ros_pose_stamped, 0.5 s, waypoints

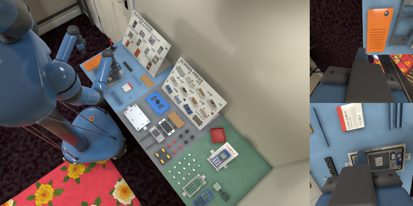R 435 39 26, 0 -26 -97, -100 0 0, 0. L 340 340 93, 0 0 -100, -22 -98 0, 0. Base. Camera 151 -775 1407, 25 31 -92, 79 -62 0
right_pose: {position: {x: 0.4351, y: 0.0391, z: 0.0261}, orientation: {x: 0.701, y: -0.701, z: 0.093, w: 0.090}}
right_gripper: {position: 0.0000}
left_pose: {position: {x: 0.3403, y: 0.3402, z: 0.0925}, orientation: {x: 0.994, y: -0.109, z: 0.000, w: 0.001}}
left_gripper: {position: 0.0000}
base: {forward: 0.0000, left: 0.0000, turn_left: 0.000}

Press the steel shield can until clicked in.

right_pose: {position: {x: 0.4356, y: 0.0379, z: 0.0275}, orientation: {x: 0.702, y: -0.702, z: 0.083, w: 0.085}}
right_gripper: {position: 0.0004}
left_pose: {position: {x: 0.3417, y: 0.3405, z: 0.0920}, orientation: {x: 0.994, y: -0.109, z: -0.001, w: 0.001}}
base: {forward: 0.0001, left: -0.0001, turn_left: 0.000}
